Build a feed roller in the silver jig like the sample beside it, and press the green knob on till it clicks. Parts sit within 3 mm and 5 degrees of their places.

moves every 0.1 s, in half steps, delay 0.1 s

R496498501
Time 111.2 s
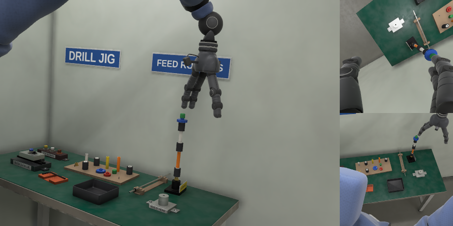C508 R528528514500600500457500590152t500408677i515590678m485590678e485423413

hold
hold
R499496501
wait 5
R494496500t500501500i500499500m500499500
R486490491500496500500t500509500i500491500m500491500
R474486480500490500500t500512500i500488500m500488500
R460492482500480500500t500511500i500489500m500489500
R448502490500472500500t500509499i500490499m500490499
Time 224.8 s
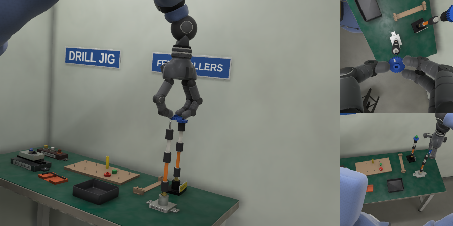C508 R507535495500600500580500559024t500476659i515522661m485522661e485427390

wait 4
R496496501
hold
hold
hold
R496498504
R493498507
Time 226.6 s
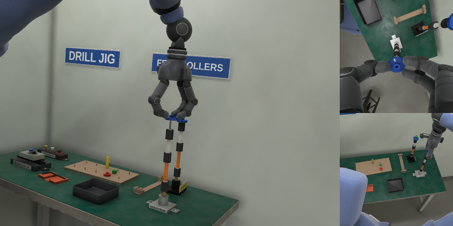C508 R504536499500600500581500559024t500476659i515522661m485522661e486427393

R497506500
R499508499
R499508499
R497508500
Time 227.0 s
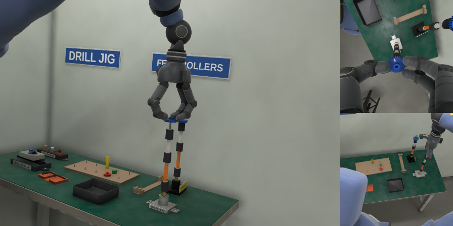C508 R504538499500600500581500559024t500476659i515522661m485522661e487428393

R496508501e503502500
R496508501
R497506503
R497508503
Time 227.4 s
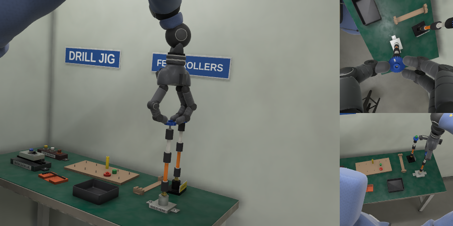C508 R504541499500600500581500559024t500476659i515522661m485522661e487428394

R497508500
R497508500
R497508503
R497508503i500493496
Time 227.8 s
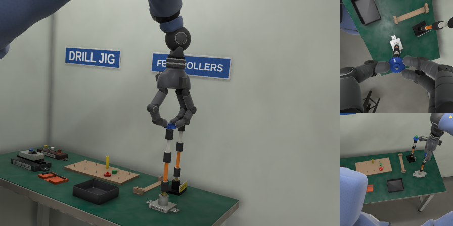C508 R504543499500600500581500559024t500476659i515522661m485522661e488430394

hold
R497498500
hold
hold
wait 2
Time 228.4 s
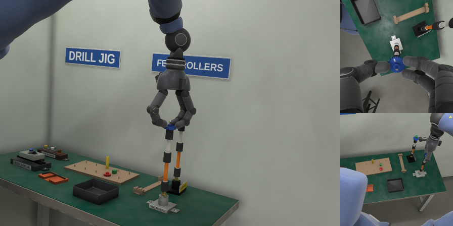C508 R504544499500600500581500559024t500475658i515522660m485522660e488430394

hold
R497496500t500504498i500495497m500497499
R497494500t500501500i500499500m500499500
R497490503t500499500i500501500m500501500
R497484503t500497500i500503500m500503500
R496472504t500496500i500504500m500504500
R490466509501496499500t500495500i500506500m500506500
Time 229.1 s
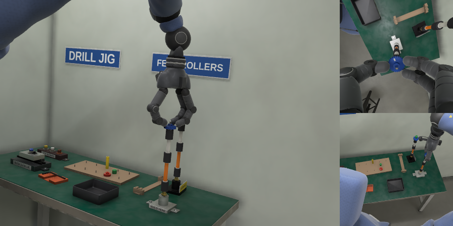C508 R504541499500600500581500559027t500474659i515523660m485524661e487429394

R475482523503492494500
R461506538506488492500e502498520
R450532556506480492500e511504539
R444548564503476492500t500507500i500495499m500495499e517510558
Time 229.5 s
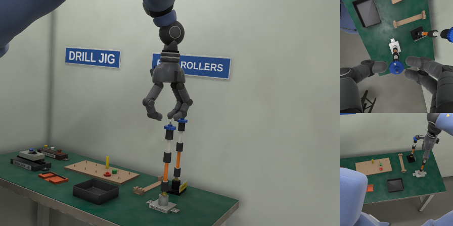C508 R499539504504600502577496563036t500470659i515528661m485528661e487427396

R444556567500474492500e519514572
R446558568500472494500i500495500m500494500e519516580
R446558568499470496500t500499500i500499500m500499500e517516587
R447560567497470494500t500500499i500499499m500499499e512518594
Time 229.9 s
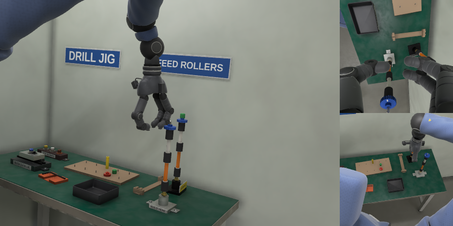C508 R488551518509600504563491577026t500476659i515524660m485524660e490429413

R449560565496470496500t500497500i500499500m500499500e509522597
R448560568496470496500t500501499i500497499m500497499e506524599
R448560568497470497500t500502501i500498501m500498501e503526602
R450560567496470498500t500503500i500499500m500499500e501530599
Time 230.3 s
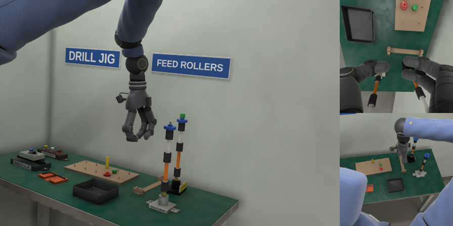C508 R477565533511599503543493590026t500475658i515523660m485523660e491432436

R450560567494470500500e498536599
R451560568496470501500e495540596
R453560567497470506500e497544586
R453560564497472508500e499548579
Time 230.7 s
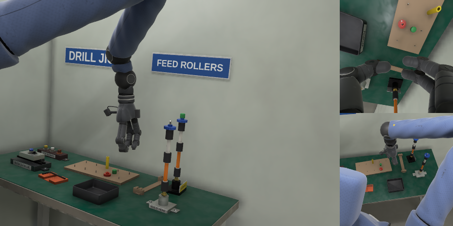C508 R467579548511599501521497598022t500477658i515522660m485521660e489439459

R456562561499474511500e504558570
R460564557499476514500e508562557
R474558537501484510500
R486546518501492504500
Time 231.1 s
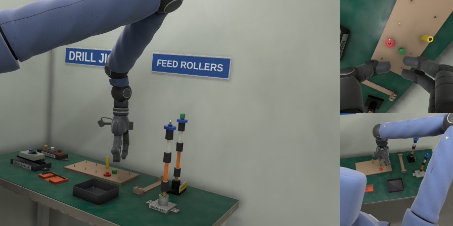C508 R458593562502600499501501600022t500477658i515522660m485521660e489450475

R494524505
hold
hold
hold
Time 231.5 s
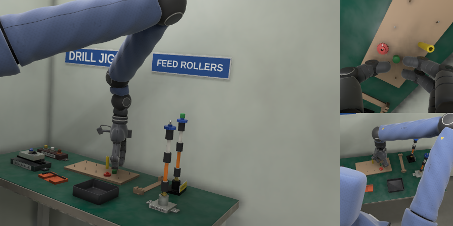C508 R456600564500600500498500600022t500477658i515522660m485522660e490455478

R500508500500504500500
R501520499501508501500t500502500i500498500m500498500
R501524499t500501500i500499500m500499500
R500522500500502500500t500501500i500498500m500498500e504516507
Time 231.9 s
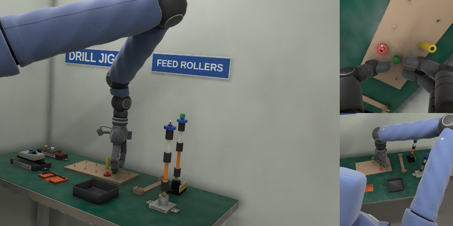C508 R456602564500600500501500600021t500478658i515521660m485521660e491457478

R497512500i500499500
Rt500499500i500501500m500501500
Rt500501500i500499500m500499500
R499498501t500503500i500497500m500497500
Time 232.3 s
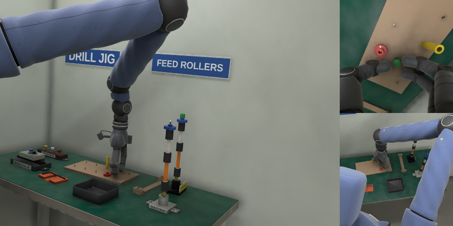C508 R456605564500600500502500600019t500478658i515520660m485520660e492459479

Rt500505500i500496500m500495500
Ri500496500
Rt500504500i500496500m500495500
Rt500498500i500501500m500495500
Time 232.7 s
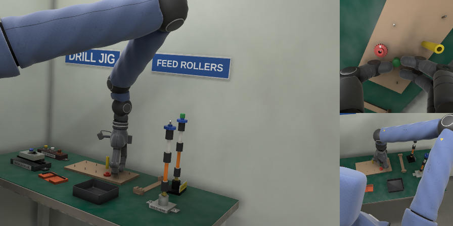C508 R457605564500600500502500600012t500482658i515517660m485516660e492459479

Ri500501500
Rm500495500
Rm500495500
Rm500495500
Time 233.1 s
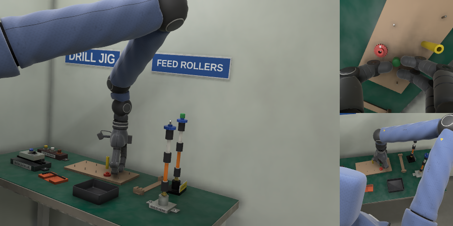C508 R457605564500600500502500600011t500480658i515518660m485510660e492459479

Rt500503499i500498499m500500499
Rt500504500i500497500m500498500
Rt500506500i500495500
Rt500501500i500499500m500500501
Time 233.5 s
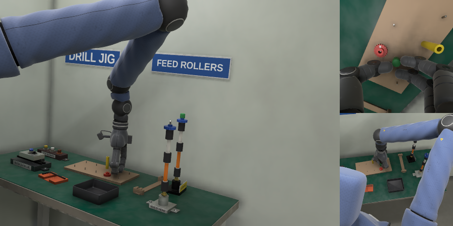C508 R457605564500600500502500600008t500482658i515517660m485508659e492459479

Rt500501499i500499499m500499500
Rt500503497i500497497m500498498
Ri500497498
Rt500504498i500495498m500497498
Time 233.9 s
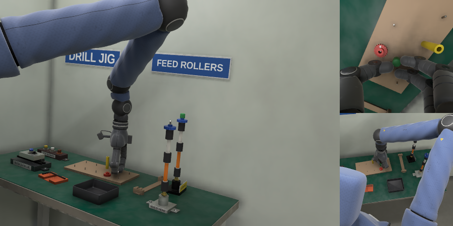C508 R457605564500600500502500600006t500483658i515517660m485507660e492459479

Rm500498500
hold
hold
hold
R499476499
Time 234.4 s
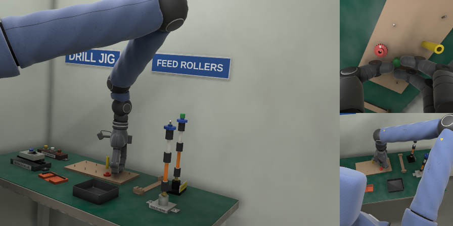C508 R457605564500600500502500600004t500484658i515517660m485504659e492459479

R502450493
R515430475e499454455
R529420458e502444434
R535416447501500499500e506444420
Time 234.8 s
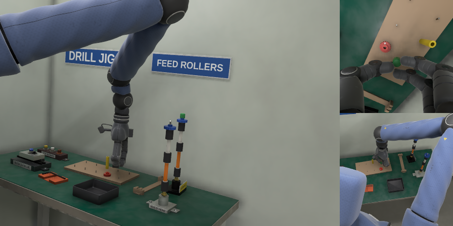C508 R458597561500600501502499600004t500484658i515517660m485504659e491453474

R538418441e504448412
R543418440499502499500e502450412
R543420440499502499500e497452411
R541420438e495452411
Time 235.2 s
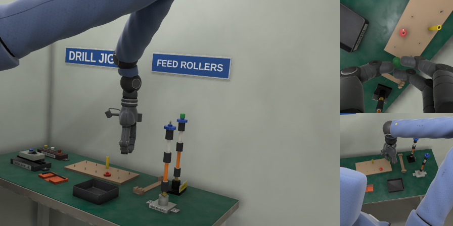C508 R467579548501600502502498600004t500484658i515517660m485504659e492440454

R541420438500500497500e490456412
R543420437499502496500e485458414
R543422437e481460420
R547424439497500497500
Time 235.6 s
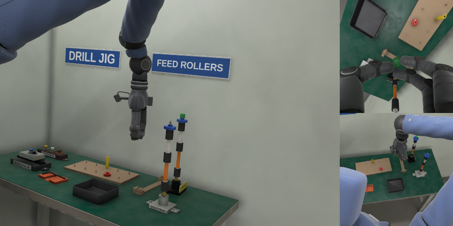C508 R477561534503600503503497600004t500484658i515517660m485504659e490430433

R550426436
R554432435496498498500e478474422
R560434435e478476428
R563438435497498503500e481484431
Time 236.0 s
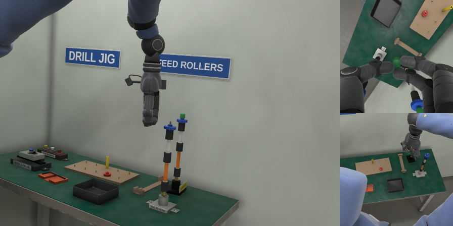C508 R490544518504600502502498600004t500484658i515517660m485504659e484421410

R566444435498496504500e484490434
R564456437497494503500e487496444
R557468443497496503500e492500459
R539494459e501506475
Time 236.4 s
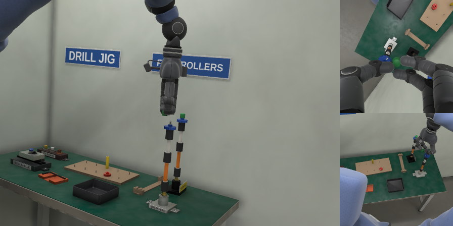C508 R504533503500600501499499600004t500484658i515517660m485504659e481420397

R519512480497498500500
R507514493
hold
hold
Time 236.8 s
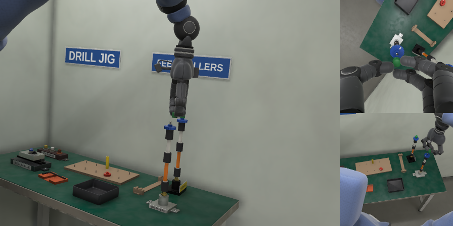C508 R509535499499600500498500600004t500484658i515517660m485504659e481421395

R496498501
hold
hold
hold
R494498500
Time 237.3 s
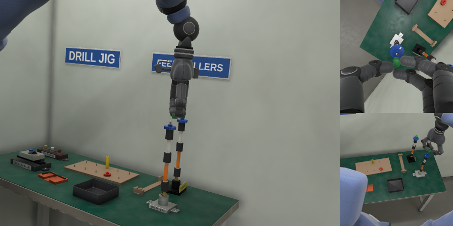C508 R509535499500600500498500600004t500484658i515517660m485504659e482421396

R490498501
R487498501
R486500502
R484500501
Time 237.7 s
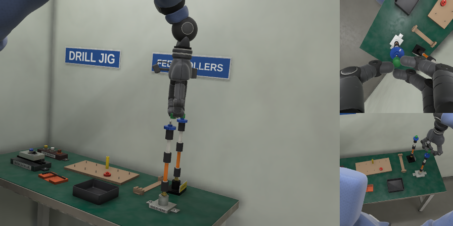C508 R507535499500600500498500600004t500484658i515517660m485504659e482421395

R484500501
R490502501
R497506503
R500508503
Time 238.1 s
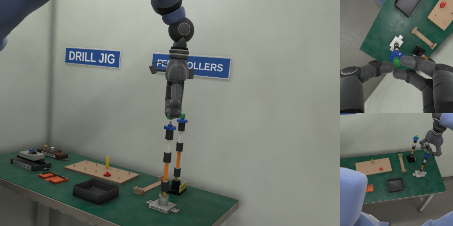C508 R505537499500600500498500600004t500484658i515517660m485504659e482421395

R499508501
R497508500
R496506501
R496504501
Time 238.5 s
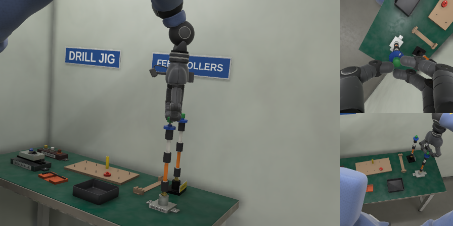C508 R506539499500600500498500600004t500484658i515517660m485504659e483422395

R496502501
R497500500
hold
hold
Rt500503500i500494498
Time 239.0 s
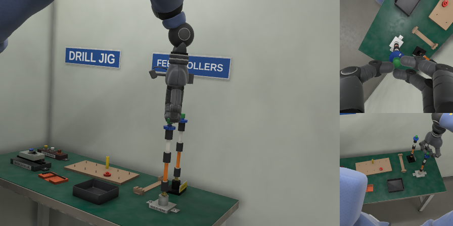C508 R505540499500600500498500600004t500484658i515517660m485504659e483423395

hold
R497500503
R497502503
R497504500
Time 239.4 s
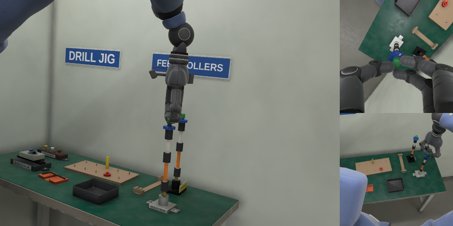C508 R505540499500600500498500600004t500484659i515516660m485504659e483423395

R497504500
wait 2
Rt500502499i500497499
R497500500t500500501i500499500
Rt500498500i500501500m500502500
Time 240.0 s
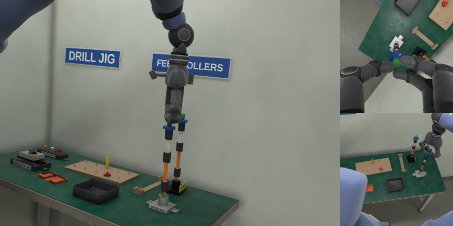C508 R506540499500600500498500600005t500483659i515517660m485504659e484423395

Rt500497500i500503500m500503500
R496498501t500496500i500504500m500505500
Rt500491501i500508500m500513501
Rt500490500i500510500m500518501
R499494501t500494500i500506500m500516501
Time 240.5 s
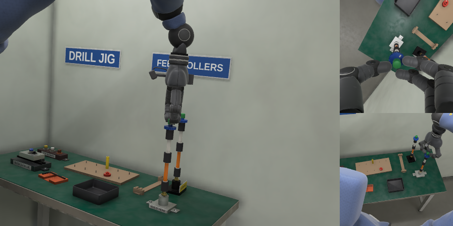C508 R505540499500600500498500600022t500475659i515524660m485515659e484423395

Ri500501500
Ri500499500
R496498501
hold
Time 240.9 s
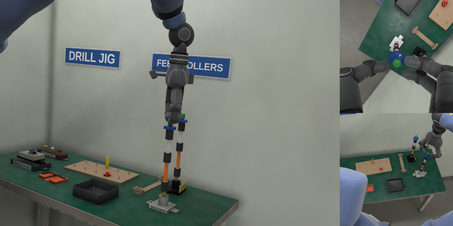C508 R506540499500600500498500600030t500473659i515526660m485525660e483423395

hold
R497474500e489490494
R497448503e478476493
R494430505e475472496
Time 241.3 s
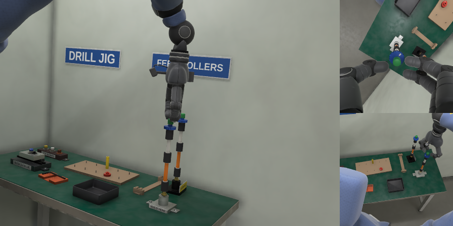C508 R506536499500600500498500600030t500473659i515526660m485525660e482422395

R490426509t500496500i500504500m500504500e476472500
R479430522t500493500i500507500m500508500e477470513
R467436535e478470523
R464450538e483476526
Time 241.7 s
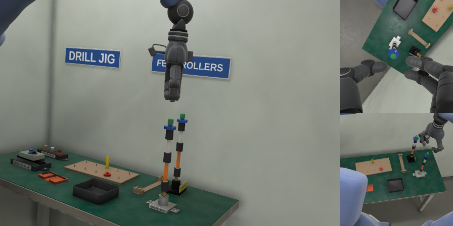C508 R502521502500600500498500600039t500469659i515530660m485530660e476415396

R472466528e491486519
R484482515e497496508
Re501502501
hold
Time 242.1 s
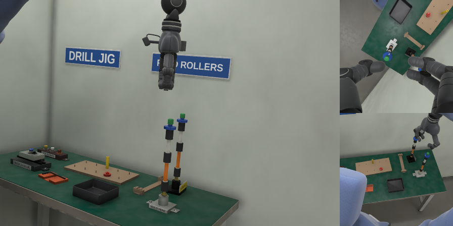C508 R498515507500600500498500600044t500466659i515533660m485533660e473411400

hold
hold
hold
hold
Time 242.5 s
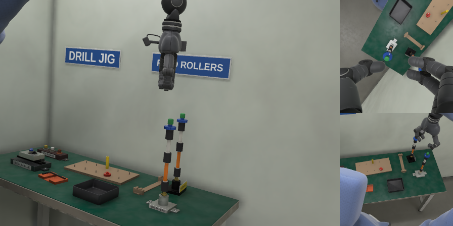C508 R498516507500600500498500600044t500466659i515533660m485533660e473411400

hold
hold
hold
hold
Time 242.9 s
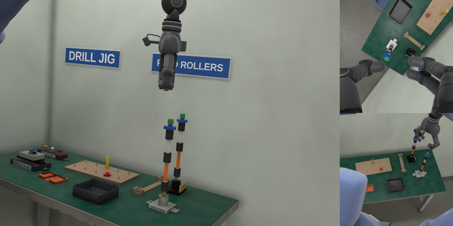C508 R498516507500600500498500600044t500466659i515533660m485533660e473411400

done
